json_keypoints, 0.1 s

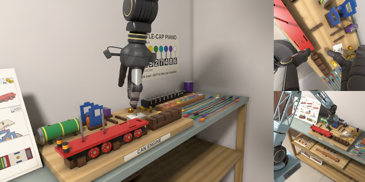R 736 60 147, 16 6 -98, 88 -46 12, 52, tips 0 -39 176, 30 122 159, 0 37 178, -30 120 161. Camera 229 402 280, 80 -57 -19, -59 -81 -6
{"arm": {"points": [716.3, 52.8, 265.0, 704.1, 76.7, 142.5, 768.0, 43.8, 151.1], "thumb": [0.0, -38.9, 175.8], "index": [30.3, 122.1, 159.4], "middle": [0.0, 36.7, 177.8], "ring": [-30.3, 120.0, 161.2]}}

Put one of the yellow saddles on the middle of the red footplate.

{"arm": {"points": [728.2, 3.0, 245.8, 724.3, 33.9, 124.3, 778.3, -14.0, 132.1], "thumb": [0.0, -39.3, 175.8], "index": [30.3, 125.1, 156.5], "middle": [0.0, 36.9, 177.7], "ring": [-30.3, 123.5, 157.7]}}
